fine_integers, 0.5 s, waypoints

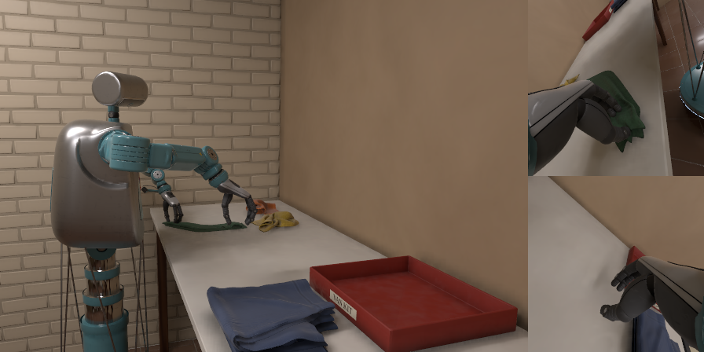R 399 -395 183, 0 0 -100, 98 -21 0, 42, tips 16 19 124, 21 75 125, 4 75 125. L 323 348 18, 0 0 -100, -55 83 0, 33, tips 15 -23 124, 21 -71 126, 4 -71 126. Base. Camera -40 -1695 520, 37 92 -14, 93 -37 1
39934,-39459,18343,24415,19686,10,4192,1553,1851,12398,2103,7541,12529,413,7545,12536,32319,34757,1839,9056,-30066,-37,3289,1518,-2272,12425,2096,-7051,12558,408,-7071,12551,0,0,0

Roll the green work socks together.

39937,-39468,18353,24450,19654,-2,4177,1540,1864,12398,2061,7527,12478,416,7565,12542,32253,34769,1469,9048,-30068,-53,2458,1516,-2753,12425,2085,-6607,12523,410,-6634,12488,-1,-7,-1
